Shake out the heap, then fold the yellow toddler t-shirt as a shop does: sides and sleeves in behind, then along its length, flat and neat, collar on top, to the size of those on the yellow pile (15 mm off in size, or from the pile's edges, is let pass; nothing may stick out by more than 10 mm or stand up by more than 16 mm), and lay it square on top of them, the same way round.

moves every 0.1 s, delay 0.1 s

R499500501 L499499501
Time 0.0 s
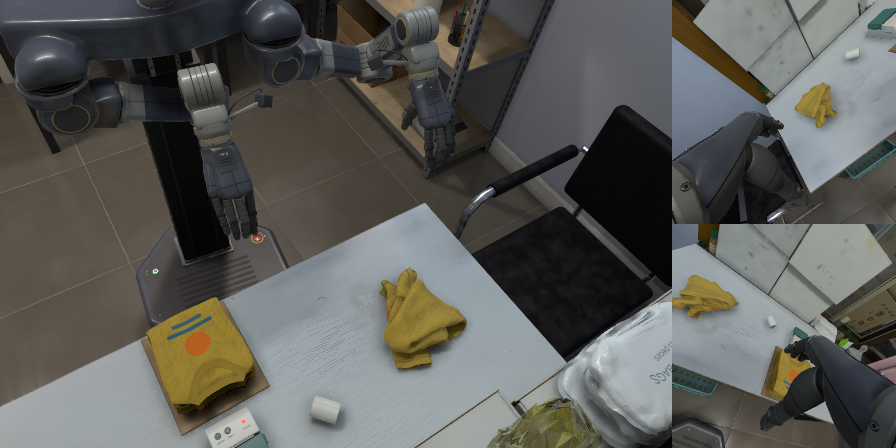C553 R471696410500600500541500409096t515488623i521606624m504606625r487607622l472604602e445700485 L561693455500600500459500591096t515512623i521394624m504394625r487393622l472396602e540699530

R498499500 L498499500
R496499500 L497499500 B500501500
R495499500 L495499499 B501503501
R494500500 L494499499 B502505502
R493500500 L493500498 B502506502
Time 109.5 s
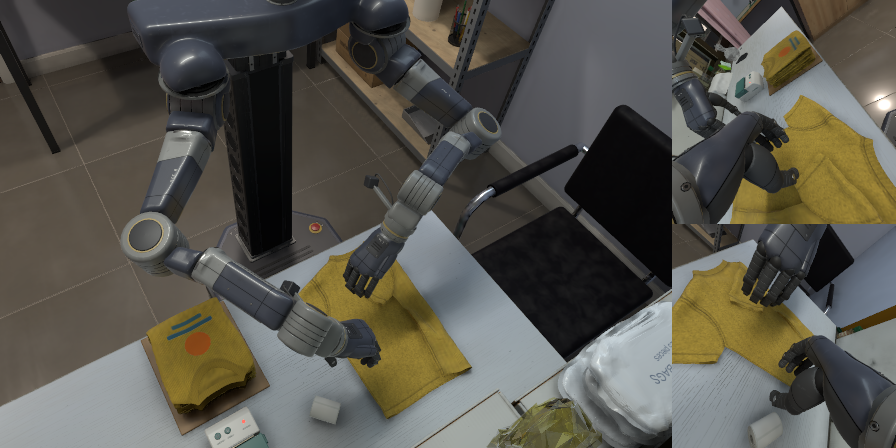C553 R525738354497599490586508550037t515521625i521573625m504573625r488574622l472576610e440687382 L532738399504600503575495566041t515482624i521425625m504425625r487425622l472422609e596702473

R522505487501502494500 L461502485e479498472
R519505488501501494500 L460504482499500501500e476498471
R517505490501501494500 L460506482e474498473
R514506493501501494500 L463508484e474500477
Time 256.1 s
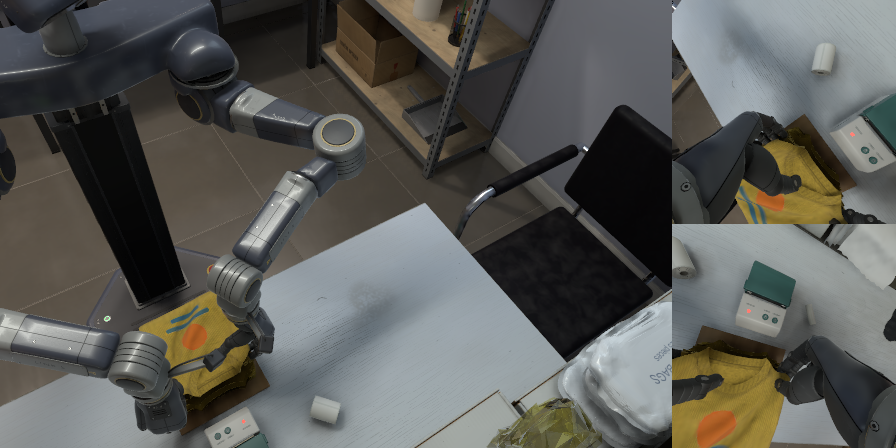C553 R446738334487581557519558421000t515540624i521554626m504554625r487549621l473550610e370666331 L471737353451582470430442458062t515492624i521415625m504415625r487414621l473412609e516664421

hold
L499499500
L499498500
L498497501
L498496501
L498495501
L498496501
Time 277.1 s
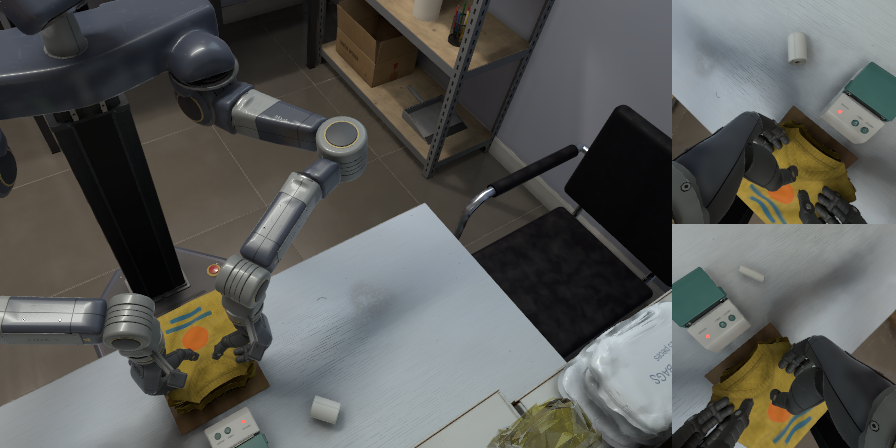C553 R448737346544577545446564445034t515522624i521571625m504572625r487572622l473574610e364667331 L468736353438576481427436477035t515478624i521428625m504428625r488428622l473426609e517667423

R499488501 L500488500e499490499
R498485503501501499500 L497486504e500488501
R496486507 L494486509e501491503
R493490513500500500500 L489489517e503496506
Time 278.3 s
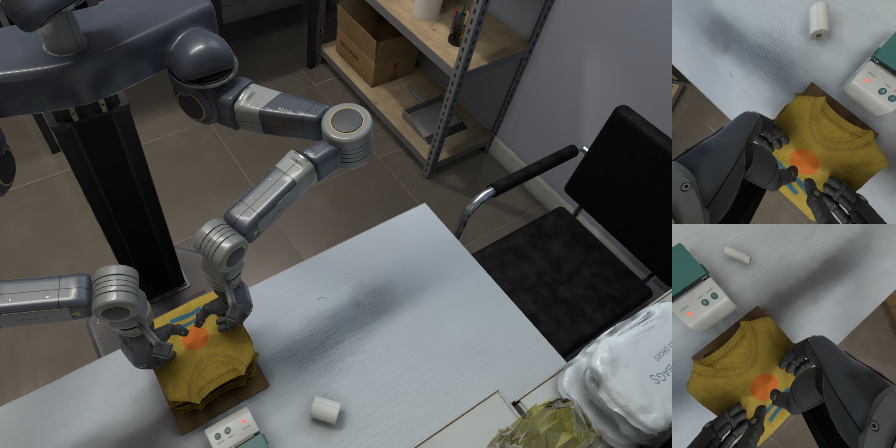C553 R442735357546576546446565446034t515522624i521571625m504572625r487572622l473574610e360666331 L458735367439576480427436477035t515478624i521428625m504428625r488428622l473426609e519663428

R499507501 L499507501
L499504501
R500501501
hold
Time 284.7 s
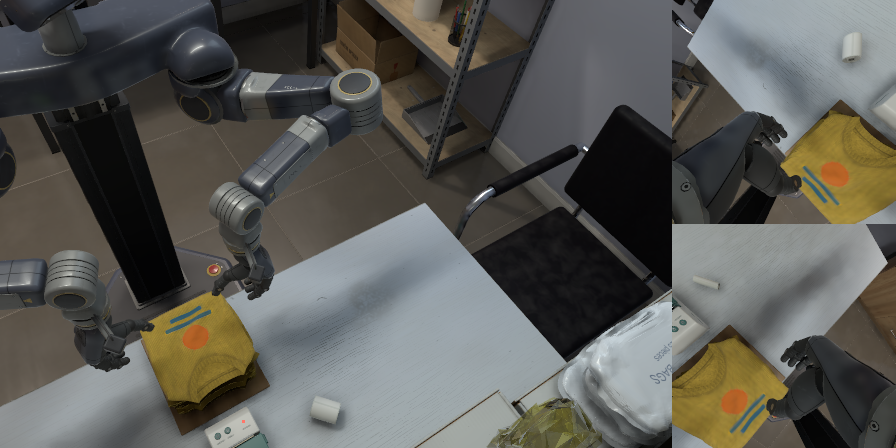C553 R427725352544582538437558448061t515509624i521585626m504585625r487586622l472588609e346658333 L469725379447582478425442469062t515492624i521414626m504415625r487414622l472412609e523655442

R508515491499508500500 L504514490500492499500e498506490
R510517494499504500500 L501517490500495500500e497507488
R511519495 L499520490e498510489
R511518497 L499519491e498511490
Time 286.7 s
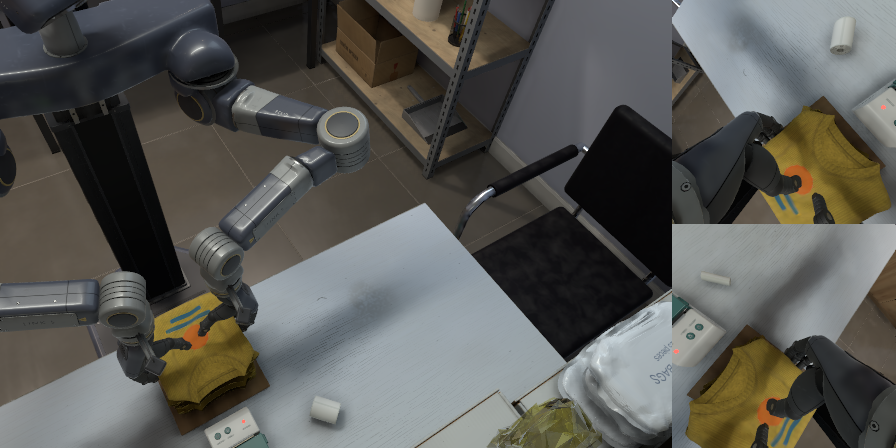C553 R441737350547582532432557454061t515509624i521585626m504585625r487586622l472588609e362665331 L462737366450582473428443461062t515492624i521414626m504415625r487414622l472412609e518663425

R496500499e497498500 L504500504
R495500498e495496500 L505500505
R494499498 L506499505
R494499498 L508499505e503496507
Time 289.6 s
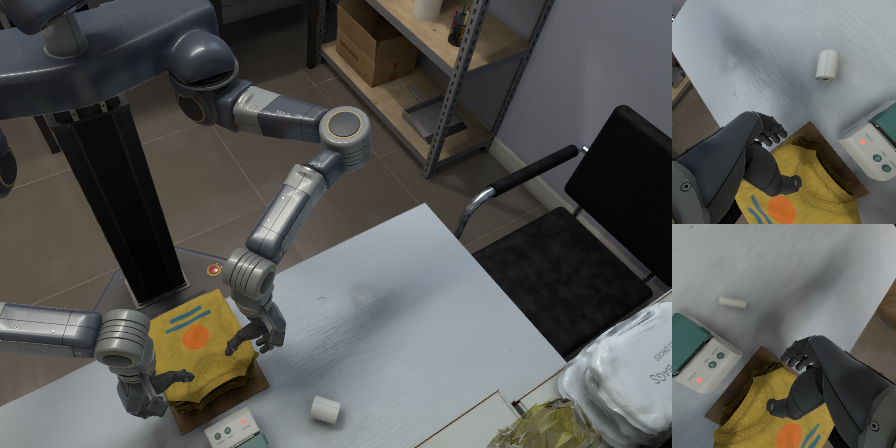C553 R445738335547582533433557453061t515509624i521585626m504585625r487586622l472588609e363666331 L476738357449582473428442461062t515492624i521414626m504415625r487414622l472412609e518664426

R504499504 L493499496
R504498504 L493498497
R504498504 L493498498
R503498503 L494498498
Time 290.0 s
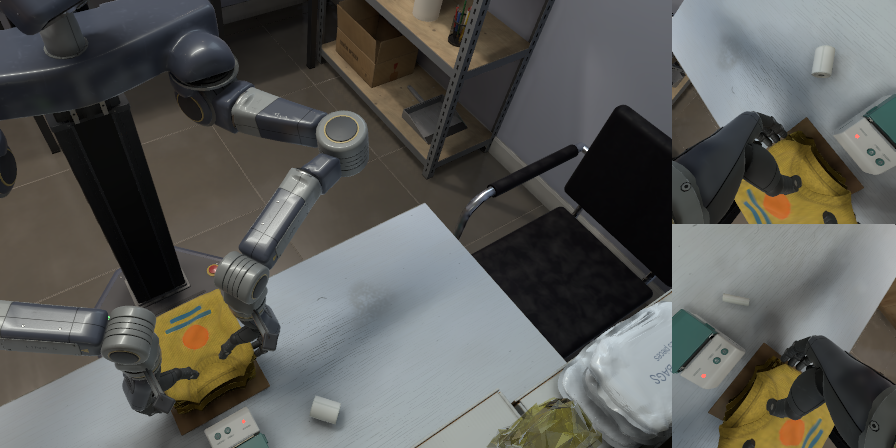C553 R447737337547582533433557453061t515509624i521585626m504585625r487586622l472588609e365666331 L473738355449582473428442461062t515492624i521414626m504415625r487414622l472412609e517664424

R503499503 L495498498
R502499502 L496499498
Le498496497
hold
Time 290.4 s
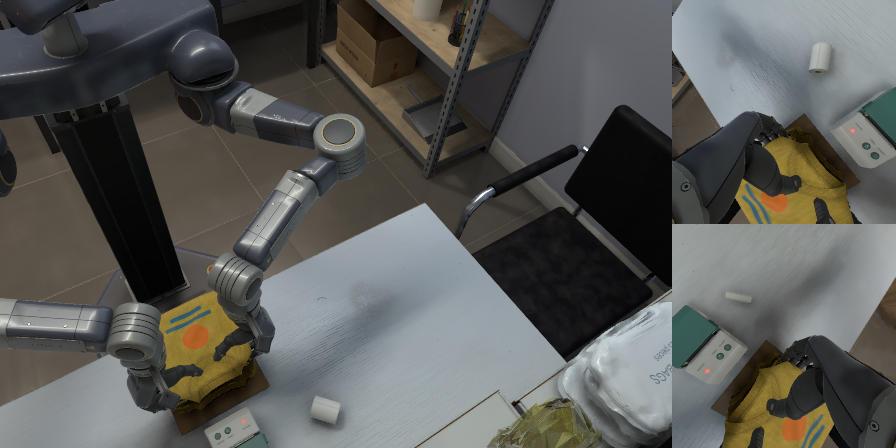C553 R449737338547582533433557453061t515509624i521585626m504585625r487586622l472588609e367666331 L471737354449582473428442461062t515492624i521414626m504415625r487414622l472412609e516664422

R498500501 L501499502
R497500500 L503499504
R496499498 L505499505
R494499498 L506499505
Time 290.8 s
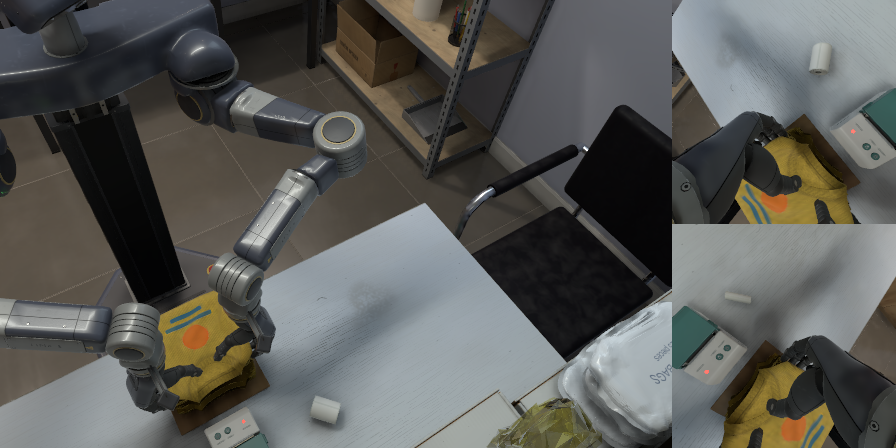C553 R448737337547582533433557453061t515509624i521585626m504585625r487586622l472588609e366666331 L472737354449582473428442461062t515492624i521414626m504415625r487414622l472412609e516663422

R493499497 L507499505
R494499497 L507500505
R494500498 L507500505
R494500498 L507500505
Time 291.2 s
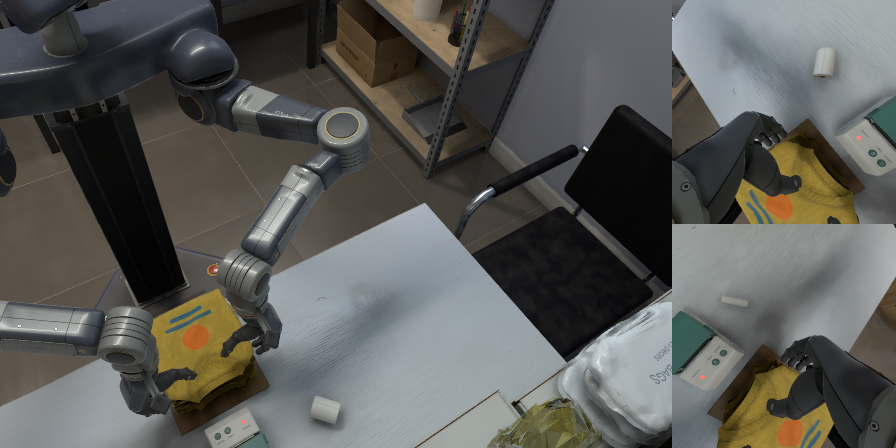C553 R446737336547582533433557453061t515509624i521585626m504585625r487586622l472588609e364666331 L475737356449582473428442462062t515492624i521414626m504415625r487414622l472412609e518663425

R495499498 L506499505
R496499499 L504499504
hold
R499500500
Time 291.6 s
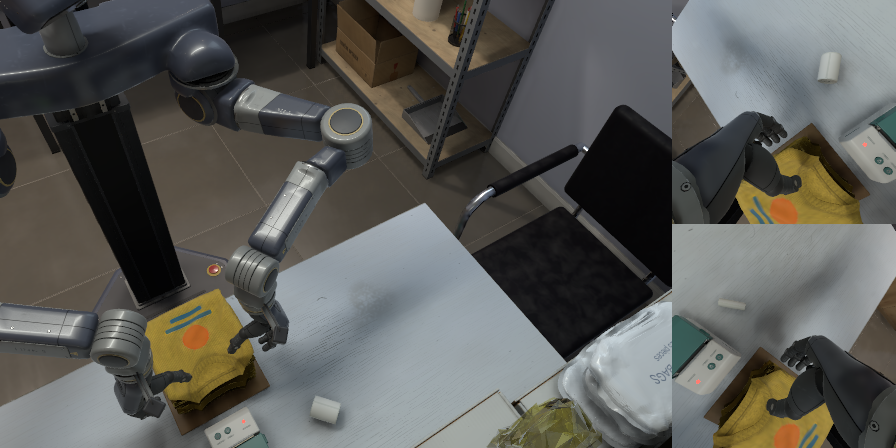C553 R444737335547582533433557453061t515509624i521585626m504585625r487586622l472588609e362666331 L478737358449582472428442461062t515492624i521414626m504415625r487414622l472412609e519663428

hold
hold
R497493501e497494500 L501493503
R493486501e495489501 L502486505
R491482502 L502482507
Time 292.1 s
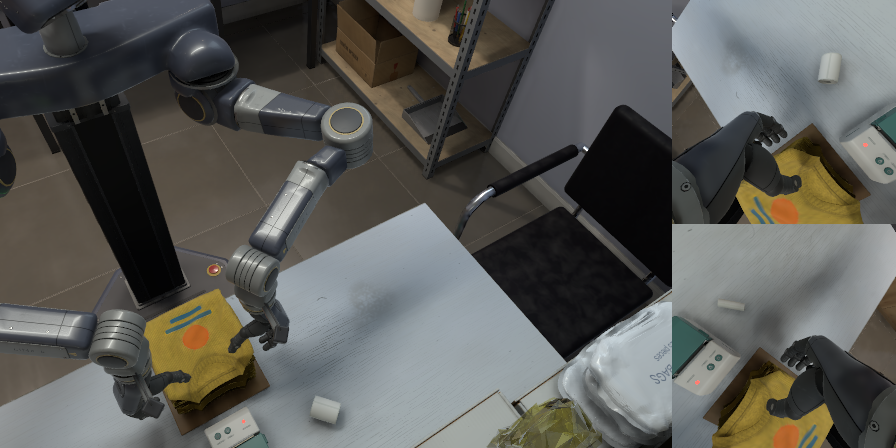C553 R443736335547582533433558453061t515509624i521585626m504585625r487586622l472588609e361665331 L478736358449582473428442461062t515492624i521414626m504415625r487414622l472412609e519662428

R490481504 L501480509
R490481505500499500500 L500481510500502500500e501487506
R489485507500497500500 L497485511500504500500
R489486509500493499500 L495487512500507500500
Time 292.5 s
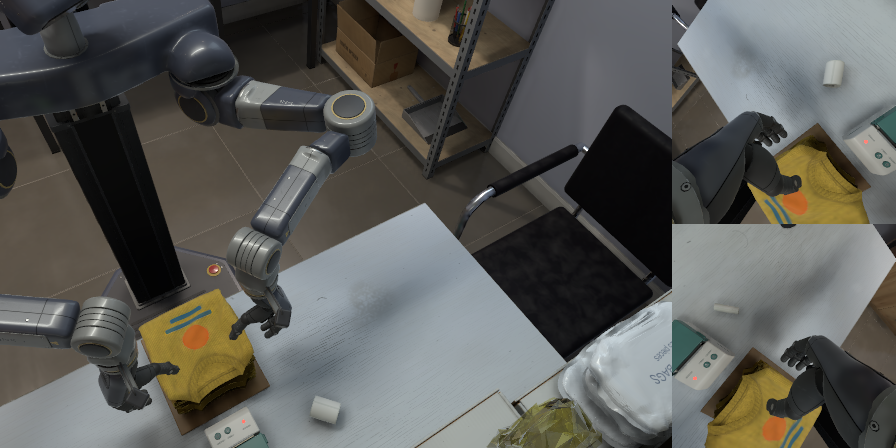C553 R439728336547582533433557453061t515509624i521585626m504585625r487586622l472588609e357660332 L478728361449582473427442462062t515492624i521414626m504415625r487414622l472412609e520658432

R488488512501490500500 L493488514500509500500
R487489515501490500500 L492488517500510500500
R486489518500490499500 L490489519500511501500
R486490520500489500500 L489491521500511501500
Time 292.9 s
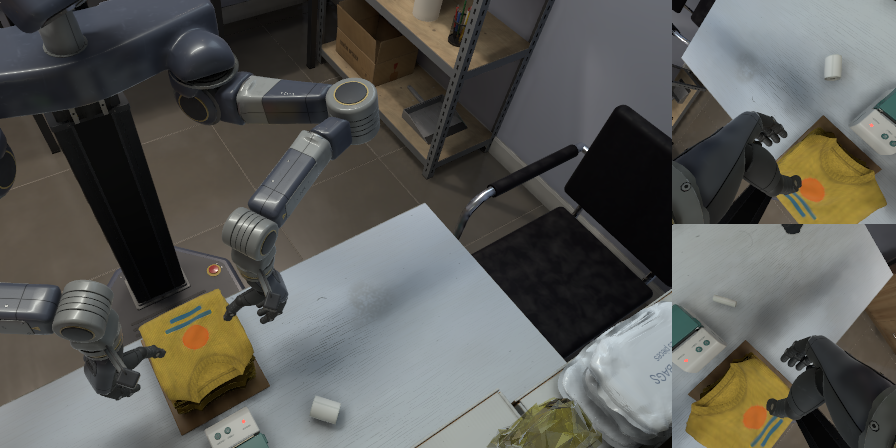C553 R434723340543582538438558446061t515509624i521585626m504585625r487586622l472588609e351657332 L476723367447582479424443470062t515492624i521414626m504415625r487414622l472412609e521655436

R486491522501489500500 L488492523500510500500
R486493524501490500500e489495503 L487493523500509500500e502494510
R486495524500491500500e490494503 L486495522500509501500e501494509
R487497524500492500500e492498502 L486496521500509501500
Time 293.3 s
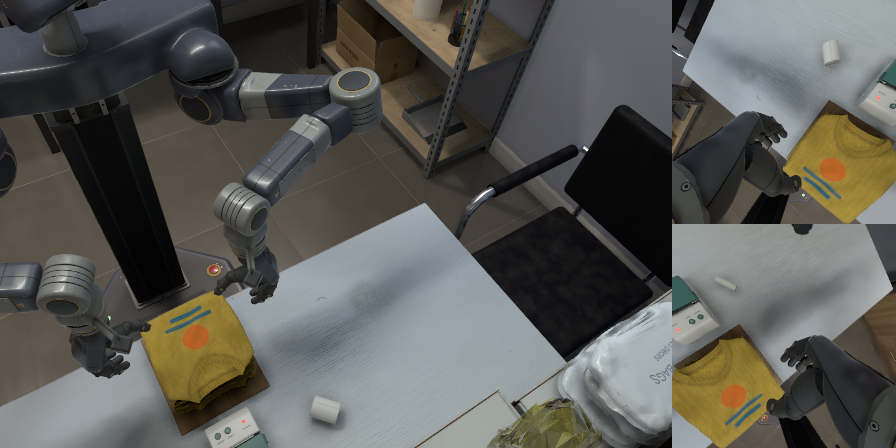C553 R427719350536581546449559437061t515509624i521585626m504585625r487586622l472588609e346655334 L470719377443582488420442484062t515492624i521414626m504415625r487414622l472412609e523653442

R489498523501493500500e495498502 L487497520500508500500
R491498520501494500500e496499501 L488499518500506500500e502507504
R492499516500495500500 L490500515501505500500e503509502
R495499510500497500500 L494499508
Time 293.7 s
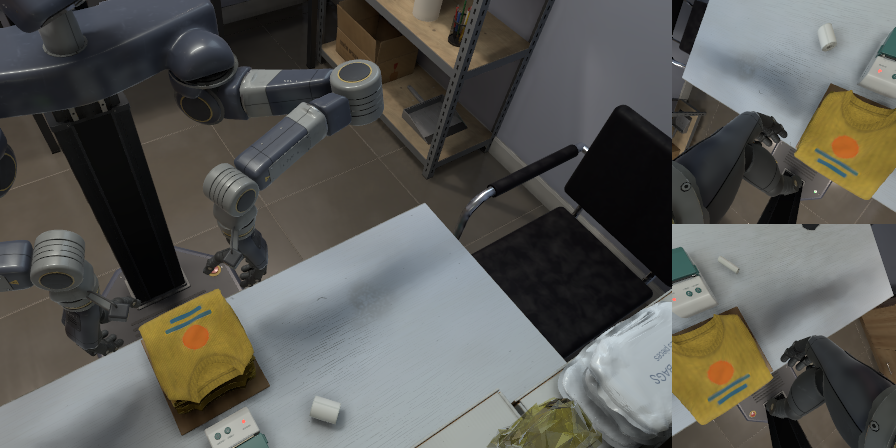C553 R422718360531581550457559432061t515509624i521585626m504585625r487586622l472588609e343654335 L465718386442581495419442494062t515492624i521414626m504415625r487414622l472412609e523653445

L498499503
R500500501
hold
hold
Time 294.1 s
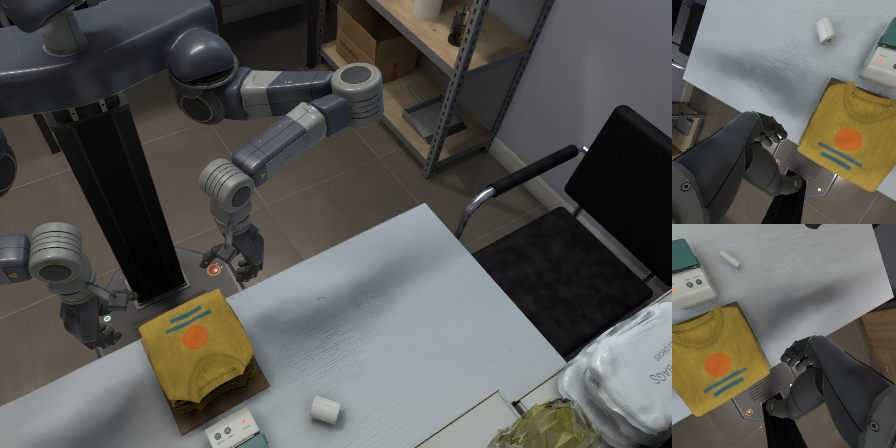C553 R421718362530581551459559431061t515509624i521585626m504585625r487586622l472588609e342654335 L463718388442581497419442495062t515492624i521414626m504415625r487414622l472412609e524654445

hold
R501499498500502500500 L501500499499498500500
R502500494500505500500 L503500497499495500500
R503501492500507500500 L505501495500493500500
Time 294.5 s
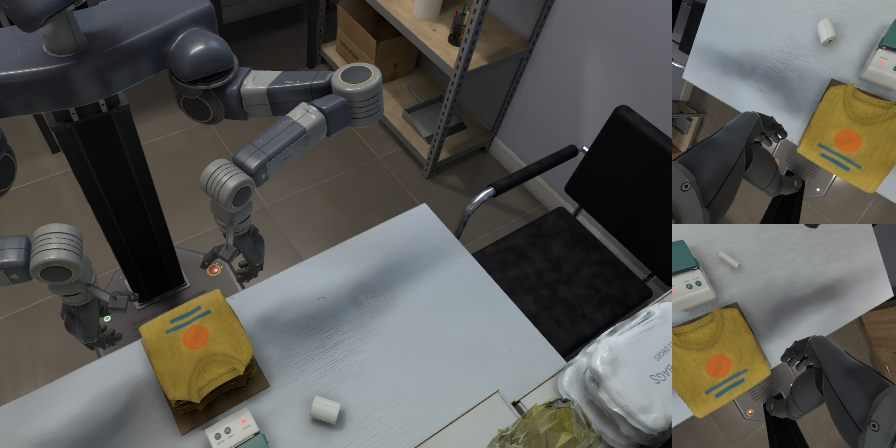C553 R421718362531581550457559432061t515509624i521585626m504585625r487586622l472588609e343654335 L464718388442581495419442494062t515492624i521414626m504415625r487414622l472412609e524654445

R504503491499508500500 L506503494500492500500
R505504489499510500500 L506505493500490500500
R506506488499511500500 L506506492500489500500
R507508488500511500500 L505508491500489500500
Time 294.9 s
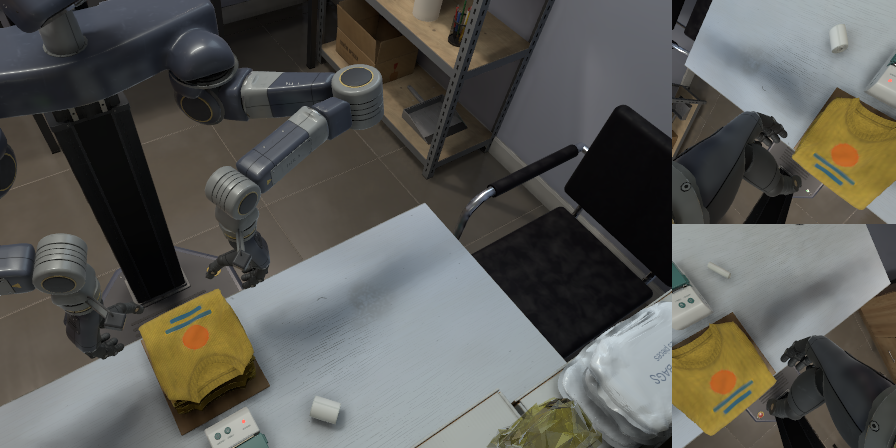C553 R424719357538581545448558438061t515509624i521585626m504585625r487586622l472588609e343655335 L467720384443581487421442482062t515492624i521414626m504415625r487414622l472412609e524654445

R508510488500512500500 L505510490500489499500
R509511487499512500500 L505511489500488499500
R509512487499511500500e510503497 L506513490500488500500
R510513488499510501500e513502497 L505514490499490500500
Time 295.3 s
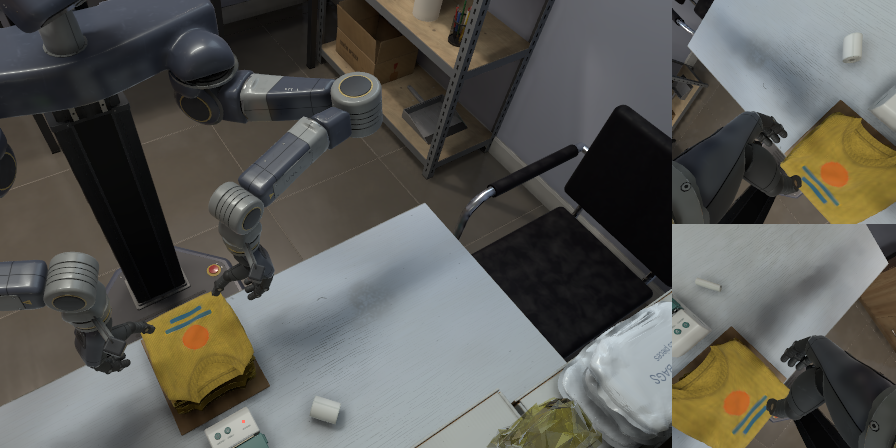C553 R428724350545581537438558448061t515509624i521585626m504585625r487586622l472588609e347657333 L469725379447582478425442468062t515492624i521414626m504415625r487414622l472412609e523656442

R510513489499508501500 L504515490499492499500
R511515491500504500500 L502517489e497507488
R513517492 L499519489500499500500e496508486
R512517494 L498519490
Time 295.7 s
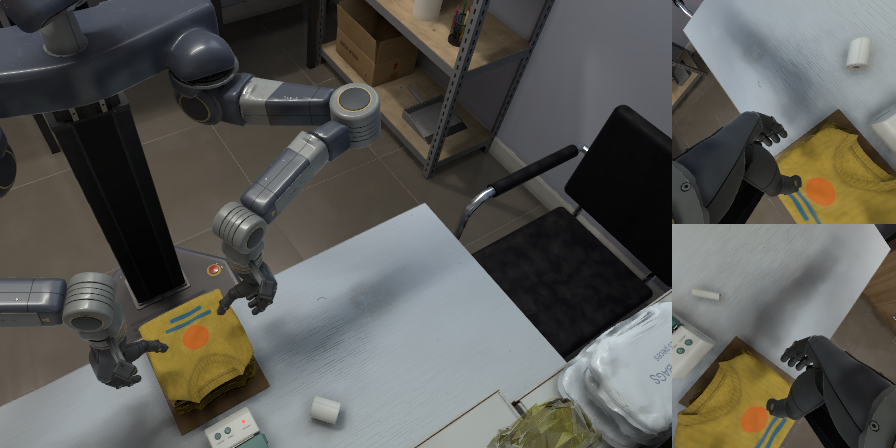C553 R433731345547582533432557454061t515509624i521585626m504585625r487586622l472588609e352659332 L471732374449582472428442462062t515492624i521414626m504415625r487414622l472412609e523660438

R510514497 L498516492
R508508500 L497509495
R506502503 L494503497
R504499504 L494500498
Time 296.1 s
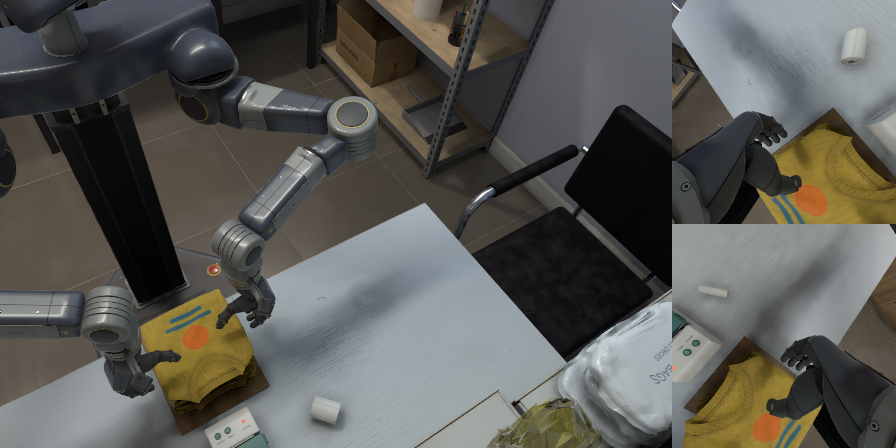C553 R438736344547582533433557454061t515509624i521585626m504585625r487586622l472588609e357663331 L470738370449582472428442462062t515492624i521414626m504415625r487414622l472412609e522664434

R503499503 L494499498
R503499503 L494499497
R504499503 L494499497
R504499503 L494499498
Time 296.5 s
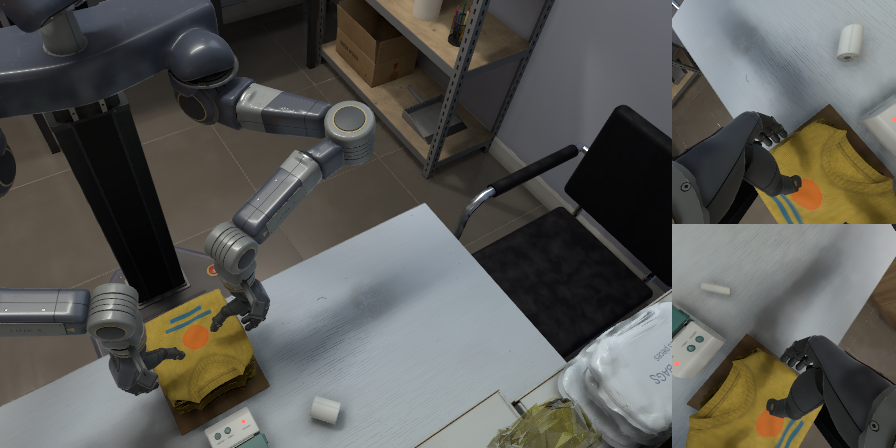C553 R440736345547582532433557454061t515509624i521585626m504585625r487586622l472588609e359664331 L467738369449582472428442462062t515492624i521414626m504415625r487414622l472412609e521664431

R504499504 L494499498
R504499504 L494499498
R503499503 L495499498
R502499502 L496499498
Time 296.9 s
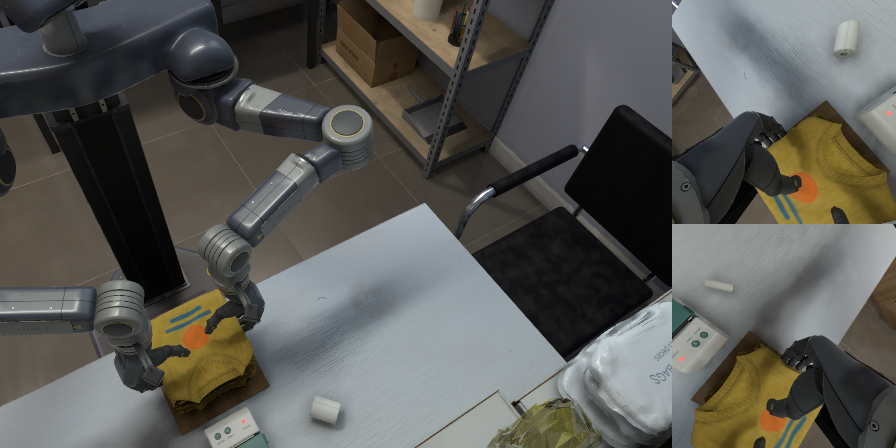C553 R442736346547582533433557454061t515509624i521585626m504585625r487586622l472588609e361664331 L465738367449582472428442462062t515492624i521414626m504415625r487414622l472412609e520665429

R502499502 L496499499
R501500502
hold
R498500500 L501500501
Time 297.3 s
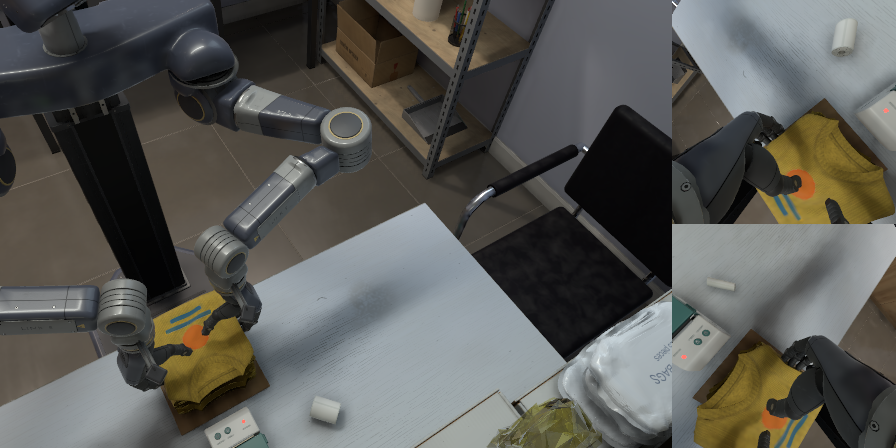C553 R442736347547582533433557454061t515509624i521585626m504585625r487586622l472588609e362664331 L464738367449582472428442462062t515492624i521414626m504415625r487414622l472412609e519665427

R497499499 L503500502
R496499499 L505500504
R495499498 L505499505e502496505
R494499497 L506499505
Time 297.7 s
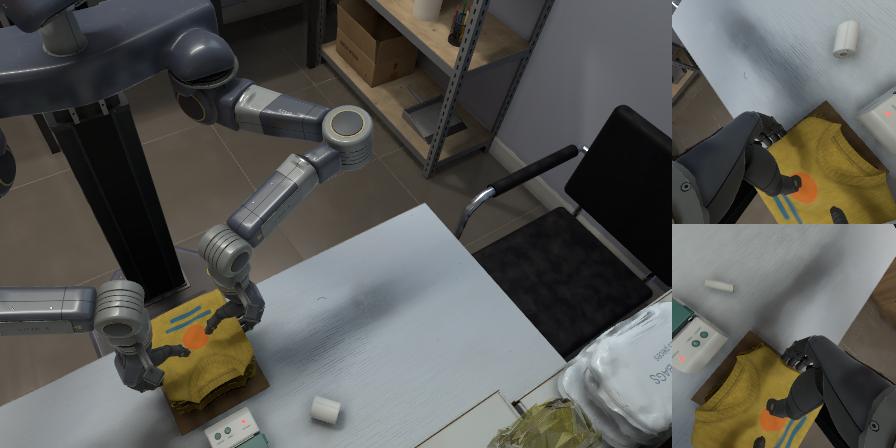C553 R442736346547582533433557454061t515509624i521585626m504585625r487586622l472588609e361664331 L465738367449582472428442462062t515492624i521414626m504415625r487414622l472412609e520665429

R493499498 L507499505
R494500498e494498500 L506500505
R495500498e495498500 L505500504
R496500498e496499500 L505500504
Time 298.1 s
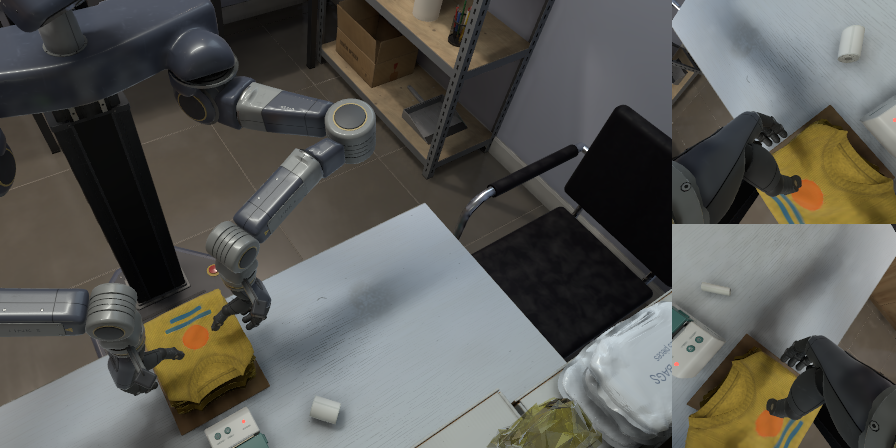C553 R439736345547582533433557454061t515509624i521585626m504585625r487586622l472588609e358664331 L469738369449582472428442462062t515492624i521414626m504415625r487414622l472412609e521663432

R496500499e497500500 L503499503
L501499502
hold
hold
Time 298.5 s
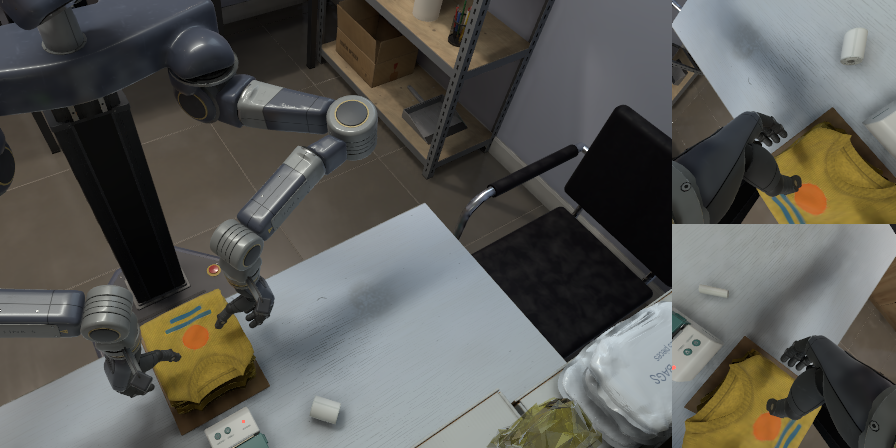C553 R438736344547582532433557454061t515509624i521585626m504585625r487586622l472588609e357663331 L470738370449582472428442462062t515492624i521414626m504415625r487414622l472412609e522663433

hold
R497493500 L502493502
R493487500 L503486504
R491484502 L503482506
R489482503t500498500i500502500m500502500r500502500l500502500 L503480508501500500500t500501500i500499500m500498500r500499500l500499500
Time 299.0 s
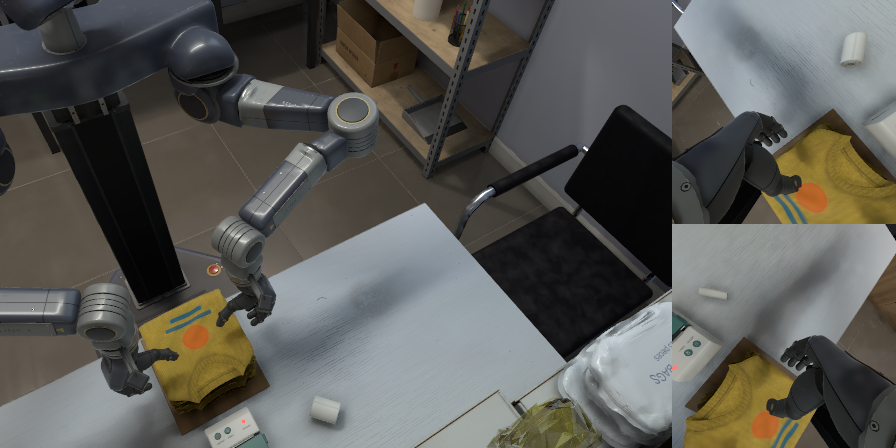C553 R436733344547582532433557454061t515509624i521585626m504585625r487586622l472588609e355662331 L471735371449582472428442462062t515492624i521414626m504415625r487414622l472412609e522662435

R488481503500499500500 L504479509501501500500
R486482504500496500500t500496500i500504500m500504500r500504500l500503499 L503480510500503500500t500504500i500496500m500496500r500496500l500497499
R485481506500493500500t500495500i500504500m500504500r500504500l500503499e485488504 L502480512500506500500t500504500i500496500m500496500r500495500l500496499e502487513
R484481507500491500500i500504500m500504500r500504500l500503499e484488505 L502480513500509500500l501498499
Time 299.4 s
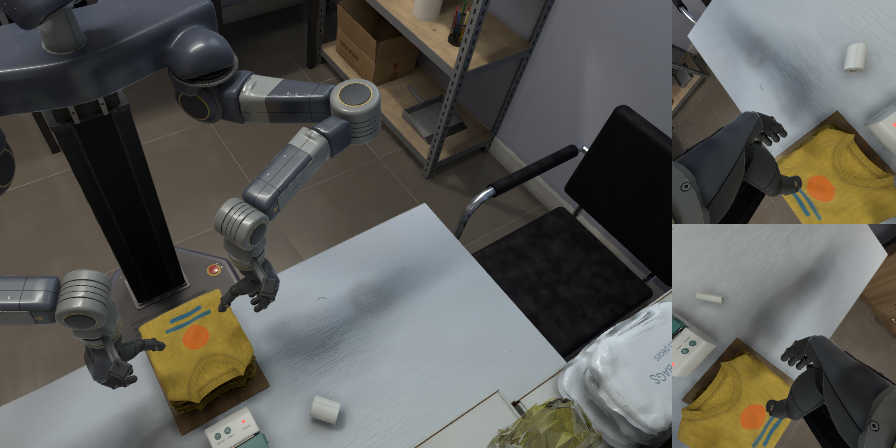C553 R431726345547582534434557452066t515506624i521588626m504588625r487588622l472590609e350658332 L472726375449582474427442463066t515494624i521413626m504413625r487412622l472411609e523657439

R482481510500490500500t500494500i500505500m500506500r500506500l500505498e483490506 L501480516500511500500t501506500i500495500m500494500r500495500l500496498
R482481512501489499500m500504500r500504500 L500481518500511501500t501504500i500496500m500496500r500497500l500497499
R482483513501489499500t500493500i500507500m500506500r500506500l500505498 L498482519500511501500t500507500i500493500m500493500r500493500l499493497e504501517
R481485515501490500500i500505500e483504505 L497484520500510500500t500504500i500496500m500497500r500496500l500497499e505509515
